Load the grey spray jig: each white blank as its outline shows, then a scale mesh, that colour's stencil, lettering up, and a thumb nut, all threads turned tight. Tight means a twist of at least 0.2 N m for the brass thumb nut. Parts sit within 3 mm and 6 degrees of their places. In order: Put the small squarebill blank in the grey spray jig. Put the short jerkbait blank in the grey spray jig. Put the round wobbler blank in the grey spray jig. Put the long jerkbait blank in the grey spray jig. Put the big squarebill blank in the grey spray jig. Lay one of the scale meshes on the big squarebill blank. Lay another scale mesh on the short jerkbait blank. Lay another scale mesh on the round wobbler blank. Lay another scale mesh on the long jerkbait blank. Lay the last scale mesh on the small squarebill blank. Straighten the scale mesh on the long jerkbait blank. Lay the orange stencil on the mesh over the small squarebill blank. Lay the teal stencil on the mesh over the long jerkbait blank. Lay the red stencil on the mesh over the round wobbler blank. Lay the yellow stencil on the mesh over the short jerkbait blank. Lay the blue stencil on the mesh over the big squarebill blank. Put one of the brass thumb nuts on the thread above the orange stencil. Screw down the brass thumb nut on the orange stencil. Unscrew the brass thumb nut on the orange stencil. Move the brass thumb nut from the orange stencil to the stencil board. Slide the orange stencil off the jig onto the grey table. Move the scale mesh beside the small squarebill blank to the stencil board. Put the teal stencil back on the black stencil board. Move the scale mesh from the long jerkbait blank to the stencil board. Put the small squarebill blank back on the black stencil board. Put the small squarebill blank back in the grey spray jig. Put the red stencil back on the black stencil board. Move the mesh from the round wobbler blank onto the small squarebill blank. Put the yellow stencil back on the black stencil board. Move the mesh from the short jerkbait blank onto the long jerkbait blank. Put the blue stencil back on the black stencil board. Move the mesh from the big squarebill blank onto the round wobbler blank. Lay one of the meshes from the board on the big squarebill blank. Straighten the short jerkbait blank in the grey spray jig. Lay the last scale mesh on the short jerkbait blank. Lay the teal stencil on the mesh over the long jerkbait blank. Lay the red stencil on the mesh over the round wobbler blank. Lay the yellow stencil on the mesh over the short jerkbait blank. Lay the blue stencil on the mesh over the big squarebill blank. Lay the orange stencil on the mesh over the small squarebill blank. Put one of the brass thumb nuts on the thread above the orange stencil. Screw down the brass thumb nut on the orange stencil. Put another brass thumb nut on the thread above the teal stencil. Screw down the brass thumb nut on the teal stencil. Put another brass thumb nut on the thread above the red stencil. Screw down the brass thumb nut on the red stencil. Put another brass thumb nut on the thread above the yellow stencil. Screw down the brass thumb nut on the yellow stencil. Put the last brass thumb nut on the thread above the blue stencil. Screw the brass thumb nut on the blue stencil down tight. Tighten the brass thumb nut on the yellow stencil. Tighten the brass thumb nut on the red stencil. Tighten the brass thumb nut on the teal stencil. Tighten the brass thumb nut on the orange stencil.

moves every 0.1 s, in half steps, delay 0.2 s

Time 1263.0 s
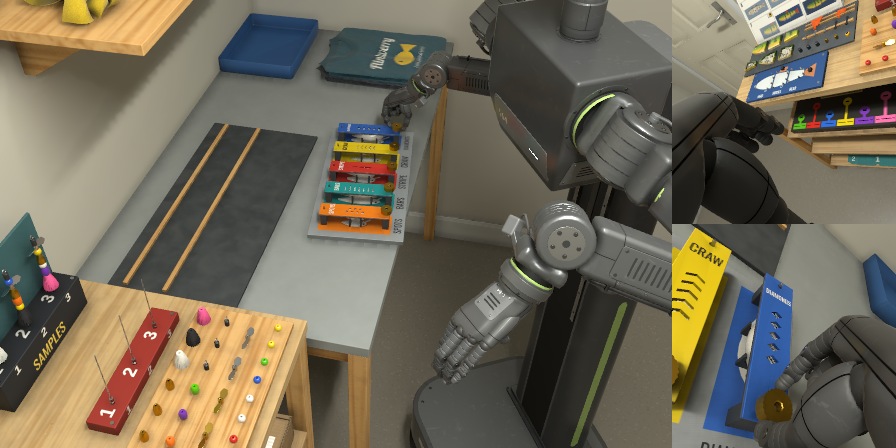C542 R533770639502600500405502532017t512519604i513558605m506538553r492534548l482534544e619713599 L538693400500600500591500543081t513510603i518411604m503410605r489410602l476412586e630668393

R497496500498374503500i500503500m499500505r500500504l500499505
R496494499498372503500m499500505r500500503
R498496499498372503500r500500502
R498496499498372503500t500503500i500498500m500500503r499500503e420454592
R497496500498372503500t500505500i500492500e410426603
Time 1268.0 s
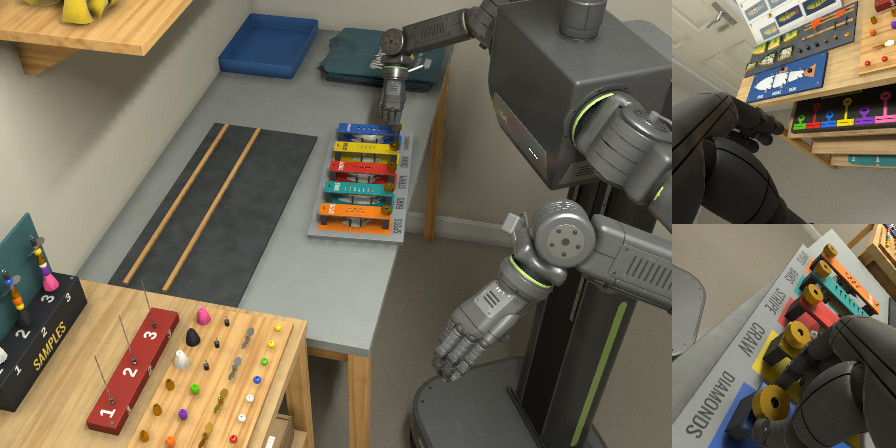C542 R532770639500600499491499400014t513520605i513557605m505536562r492534555l482533550e589690635 L537693400500600500591500542081t513510603i518411604m503410605r489410602l476412586e630668393

R503498500501576498500t501511498i501493498m500500498r500500498l500500499
R502498501500596500500t501516496i502488496m500500497l500500498e586540451
R502498501500606500500t502516496i502487496r500500497l501500498e597568425
R500498500499610502500m500500497l501500498e595588401
R500498500500610500500t503515496m500500497r500500498l501500498e583582397
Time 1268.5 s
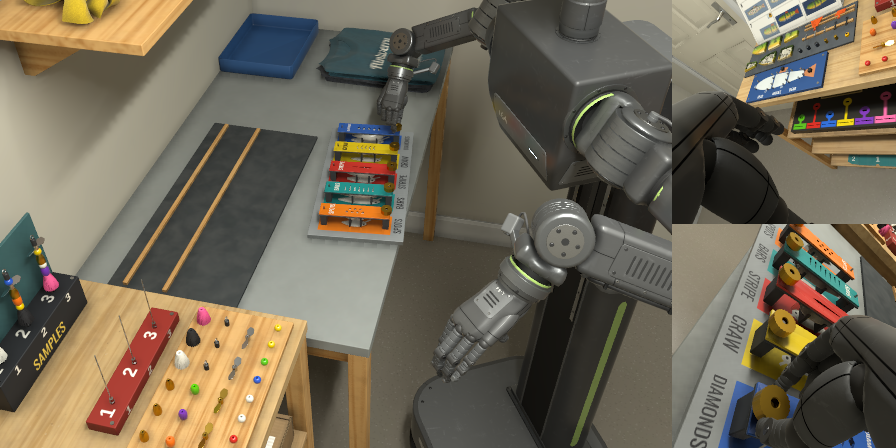C542 R533770639501600500445500417011t511522604i513554605m505536560r492534553l482533548e601694629 L538693400500600500591500543081t513510603i518411604m503410605r489410602l476412586e630668393

R500498500500610500500r500500498l500500498
R500500500500610500500t504515496m500500497r500500498l500500498
R500500500502612501500
R500498500502610501500m500500498r500500498l500500498
R500498500502610501500e523558405
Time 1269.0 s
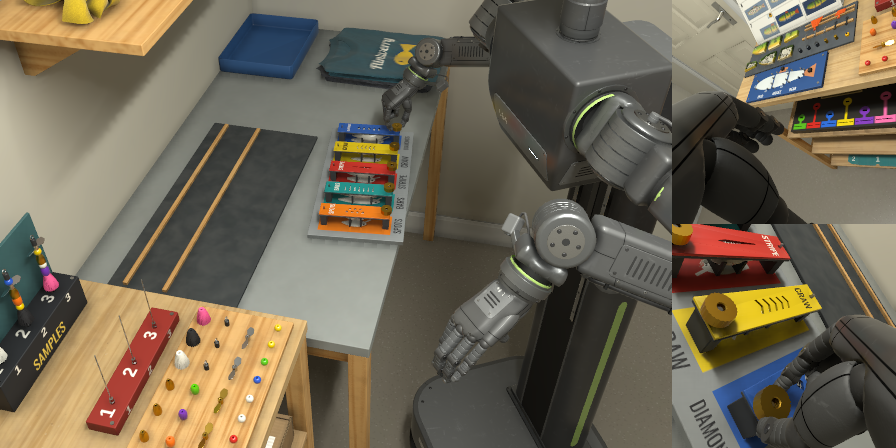C542 R533770639502600499402501483010t511523604i513555605m505537555r492534550l482533545e616706611 L538693400500600500591500543081t513510603i518411604m503410605r489410602l476412586e630668393

R498498499502610501500t504514496m500501498r500501498l500501498
R498498499502604501500
R498498499502590501500
R498500499502566501500t502507498i500493498
R497500500499538502500t500501500i501500500m500499501r500499501l500499501
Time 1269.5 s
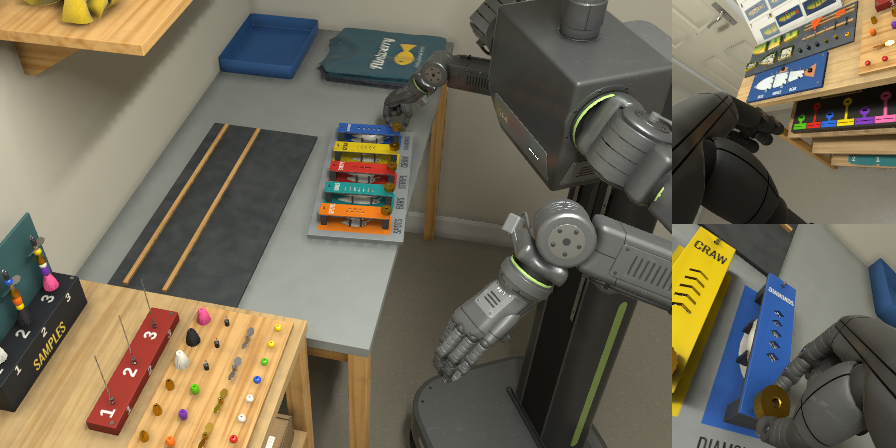C542 R533770639500600499417501555011t512523604i513555605m505537553r492534548l482534543e616720590 L538693400500600500591500542081t513510603i518411604m503410605r489410602l476412586e630668392

R497498500500504500500t500499500i500501500e508488513
R500500500500468500500t501499500i501502500e532452558
R500500500501434498500t501499500i500503500
R502502501500406500500t501498500i500503500e534412609
R502502501500388500500t501495500i500505500m500500503r500500502l500500501e506436594
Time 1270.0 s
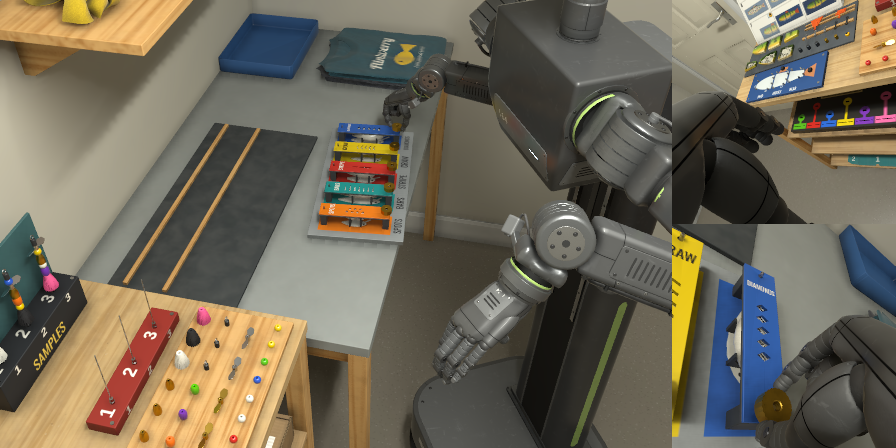C542 R533770639500600499415501553014t511520604i514557605m506536554r492533549l482533544e617718593 L538693399500600500591500543081t513510603i518411604m503410605r489410602l476412586e630668393

R502500501499378502500i499505500m500500505l500500503e480462577
R497496500498374503500t501497500m500500505r499501504l500499503e460472575
R496496499498372503500m500500505r499500503l501499502
R496496499498372503500l500500503
R497496500498372503500m500500503r500500502e421468584
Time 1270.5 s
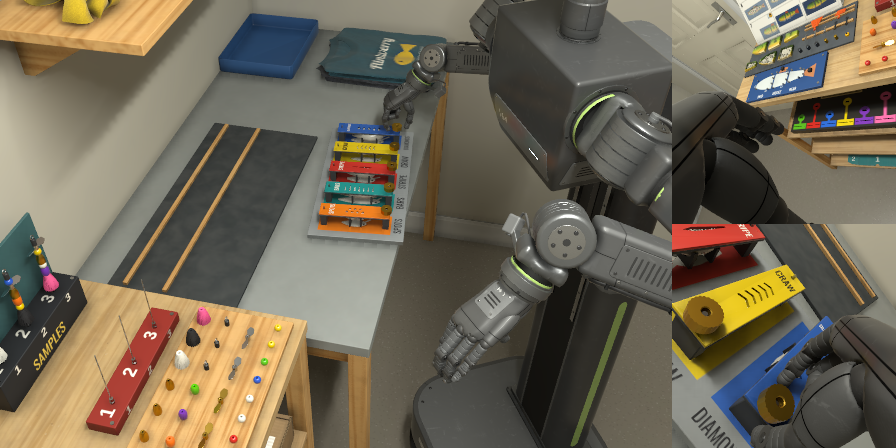C542 R533770639502600500405502470021t512516604i513563605m506536560r492534552l482532547e614707611 L538693400500600500591500542081t513510603i518411604m503410605r489410602l476412586e630668392

R497496500498372503500t500505500i500496500r500500503l500501502e414450590
R500496500499372502500e402422599
R500496500499380502500t500505500i500496500e399414590
R500496500497398500500t500504500i500496500e404422571
R500498500498438499500t500499500i500496500
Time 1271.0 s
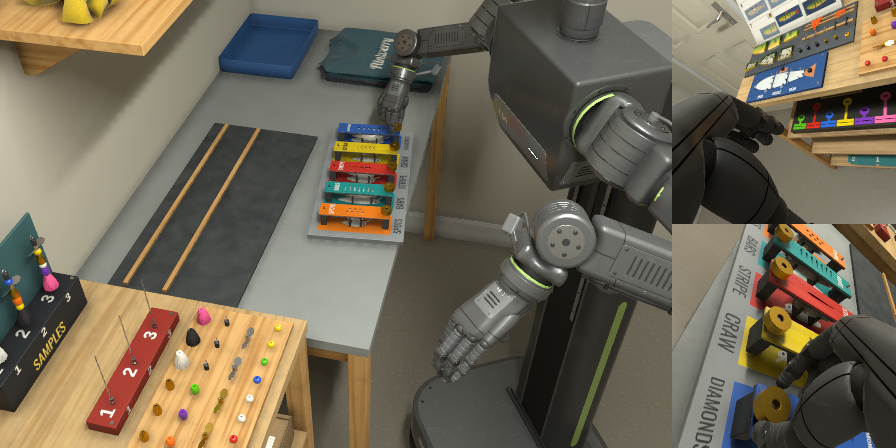C542 R533770639500600500468500405016t512520604i513559605m506536562r492533556l482533550e596695630 L538693400500600500591500542081t513510603i518411604m503410605r489410602l476412586e630668393

R500498500498490499500t500499500i500496500
R501498498500540500500t500504499r500500499
R503498500500578500500t501511498i501493498m500500498r500500498l500500499
R503498500500598500500t502517496i502488496m500500497r500500497l501500498e589538449
R503498500500606500500i502488496e594566425
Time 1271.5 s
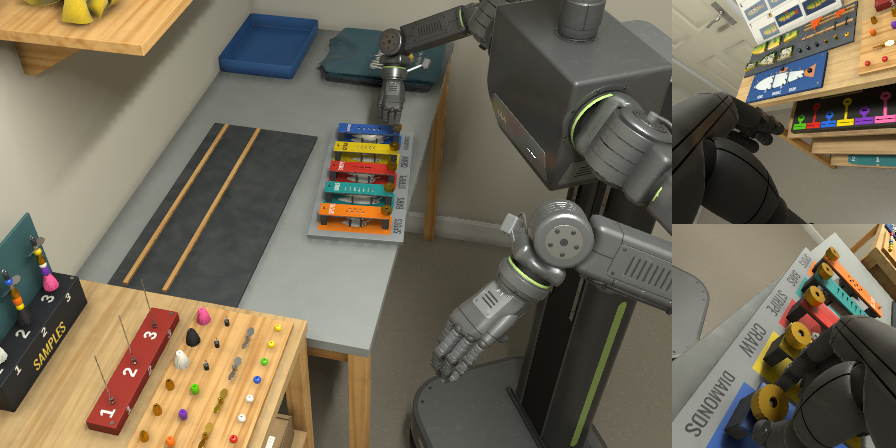C542 R532770639500600500472500404013t511520604i513554605m506536562r492533555l482533550e593691633 L537693400500600500591500542081t513510603i518411604m503410605r489410602l476412586e630668393

R500498500500608500500t503516496m500500497r500500497l501500498e591588400
R500498500500610500500m500500497l500500498e579588392
R500498500500612500500t504515496r500500498
R500500500502612501500m500500497r500500498l500500498
R500500500502610501500e550534418
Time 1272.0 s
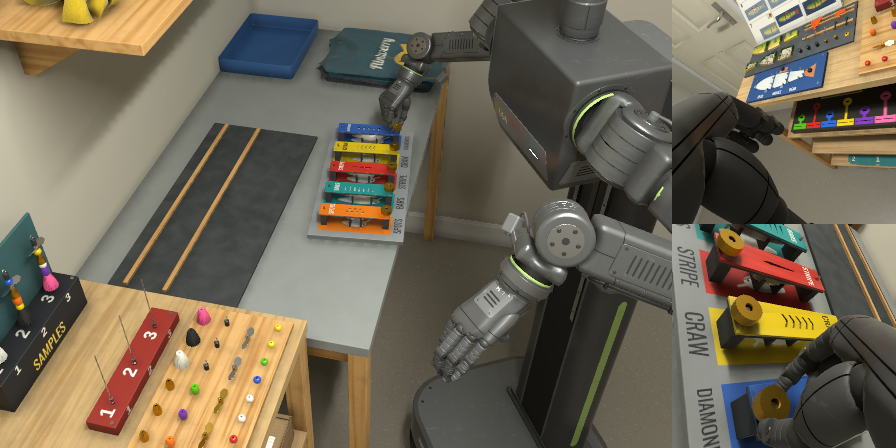C542 R533770639501600499412501452010t510522604i513554605m506536557r492533551l482533546e611705615 L538693400500600500591500543081t513510603i518411604m503410605r489410602l476412586e630668393

R500498500502610501500t505515496i501488496m500500497r500500498l500501498
R500498500502610501500
R500498500502610501500
R498498499502604501500t505514496m500501499r500501499l500501499
R497498500502590501500
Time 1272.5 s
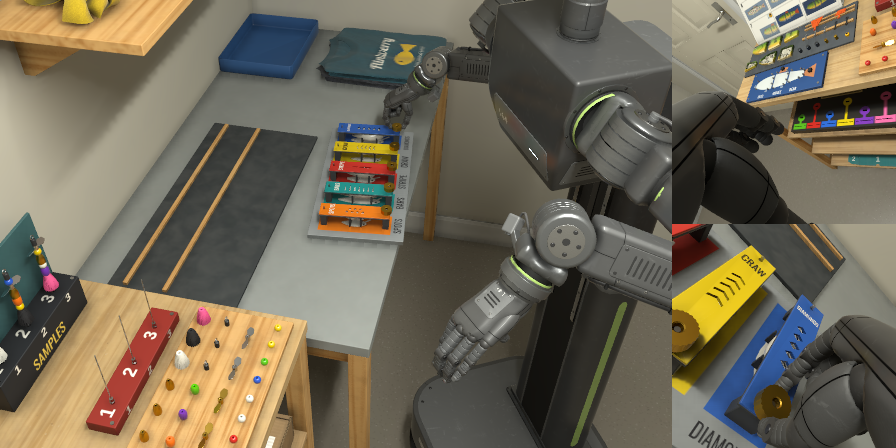C542 R533770639501600499405501530010t510523604i513554605m506536554r492533549l482534544e618715597 L538693400500600500591500543081t513510603i518411604m503410605r489410602l476412586e630668393

R497498500502568501500
hold
Rt506515496r500501499l500500499
R498500499500506500500
hold
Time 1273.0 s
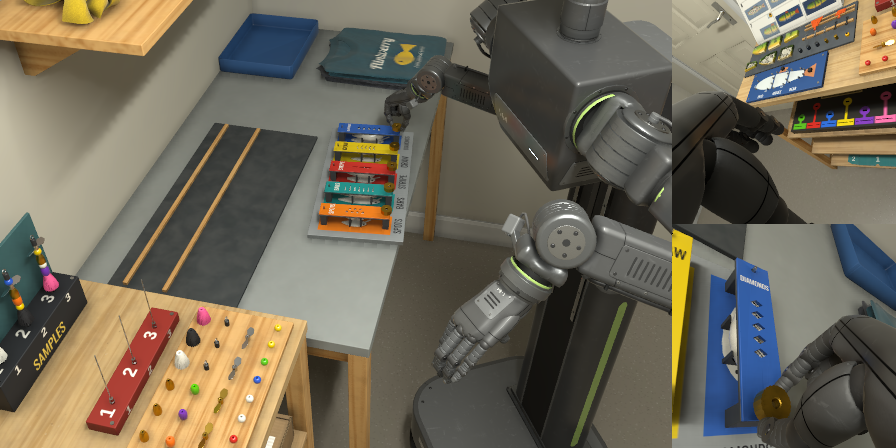C542 R533770639500600499426500568011t511523604i513554605m506537553r492534548l482535543e612725583 L538693400500600500591500542081t513510603i518411604m503410605r489410602l476412586e630668393

R498498499
Rt503511497i501491497r500501500
R497498500t501504499i500497499
R497498500499496502500t500499500i500501500r500499500e513486519
R497498500499474502500t500499500i500501500r500499500e533460554
R497500500500448500500t500498500i500502500
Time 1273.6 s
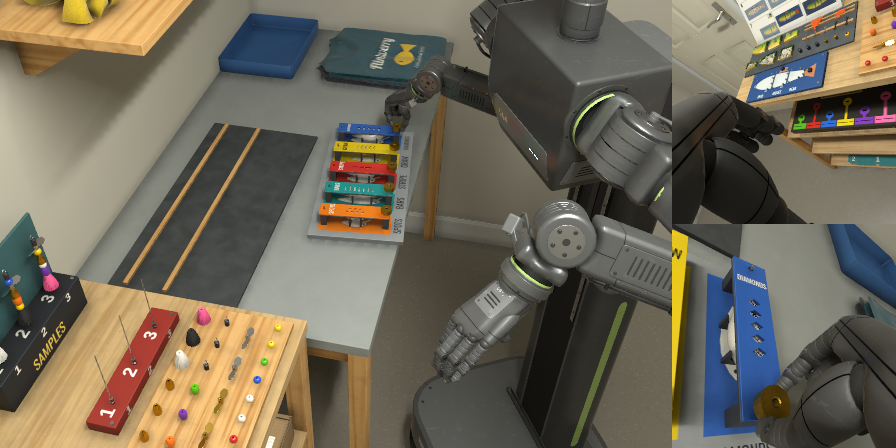C542 R533770639500600499427500568012t511522604i513555605m506537553r492536547l481535543e612725583 L538693400500600500591500543081t513510603i518411604m503410605r489410602l476412586e630668393

R500502500501416498500t500498500i500502500
R502502501500394500500t500495500i500506500m500500501r500500501l500500501e525420605
R503502502498382499500t501495500m500499505r500500503l500499503e494448585
R500498500499376502500t501497500i500505501m500500505r500499503e468474571
R497496500498372503500m500500505r500499505l501499504
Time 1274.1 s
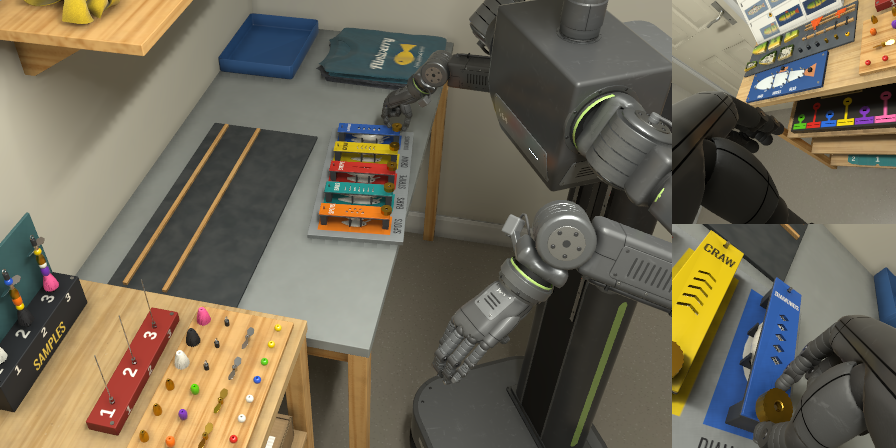C542 R533770639502600500403502524019t511517604i513559605m506537554r492534548l481535543e618711602 L538693400500600500591500543081t513510603i518411604m503410605r489410602l476412586e630668393

R496496499496370505500m500500505
R497496500498372503500r500500503l500500503
R498496499498372503500t501504500i500496500r500500503l500499503e419450594
R498496499498372503500t501506500i500494500e406426605
R500496500497374500500i500494500e399410600
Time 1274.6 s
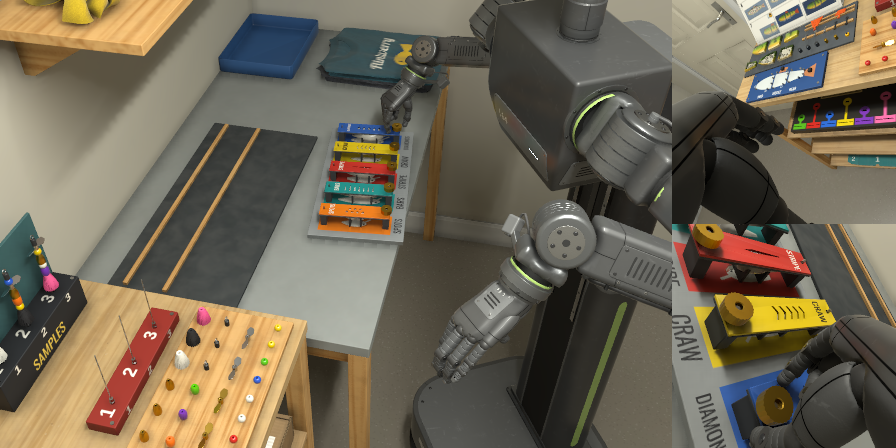C542 R533770639501600500423501436022t512515604i513563606m506536562r492533554l482534548e606705620 L538693400500600500591500542081t513510603i518411604m503410605r489410602l476412586e630668393

R502496501498388499500t500505500i500494500e401416581
R502496501498412499500t500503499i501496499e414434556
R500498500500464500500t500507499i501493498m500500499r500501499l500500499
R500498500500516500500t501511497i502489496m500500497r500500497l501500498
R503498500500562500500t501513497i502488496
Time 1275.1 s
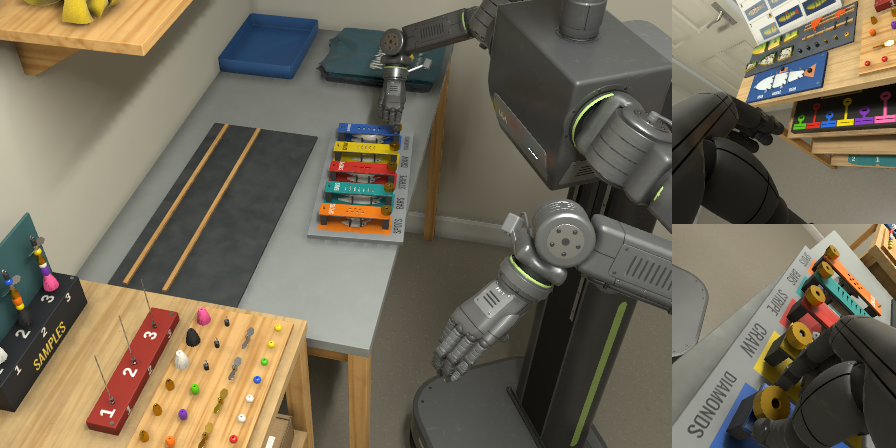C542 R533770639500600500493500400013t513521604i513555605m506536562r492533555l482533550e588690635 L537693400500600500591500542081t513510603i518411604m503410605r489410602l476412586e630668393

R502498501500590500500t501514496i502487496m500500497l501501498e576528464
R502498501500604500500i501487496m500500497r500500498l501500498e594552440
R500498500500608500500t503514496r500500498e594576415
R500498500500610500500m500500497r500500498l500500498e589574406
R500498500500610500500
